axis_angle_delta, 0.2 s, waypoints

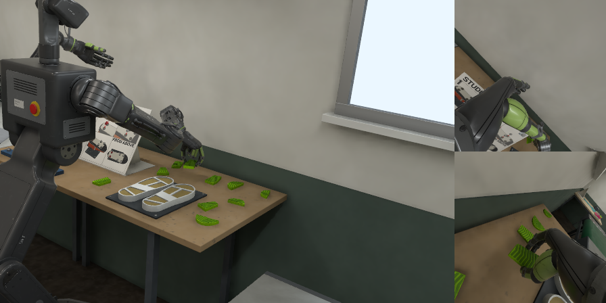R 593 -172 872, 0 1 -100, 39 -92 -1, 37, tips 15 20 124, 24 71 125, 6 73 125, -10 43 56, -22 42 51. L 517 271 1263, 43 -89 -16, -78 -45 43, 96, tips 15 12 123, 21 -106 124, 4 -106 125, -13 -107 122, -28 -104 102. Base. Camera -969 -1342 1545, 80 51 -30, 56 -82 9

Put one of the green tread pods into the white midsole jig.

right position: -1.5 -1.0 0.4; rotation: -0.01 -0.01 1.00 19.4; gripper: 2.2; thumb: 0.1 1.8 -0.4; index: -0.1 -1.0 -0.2; middle: 0.0 -1.0 -0.3; ring: 0.0 0.0 0.0; little: 0.1 -0.1 0.1
left position: 0.0 -0.1 0.0; rotation: 0.72 -0.58 0.37 0.1
base: 0.0 0.0 0.0
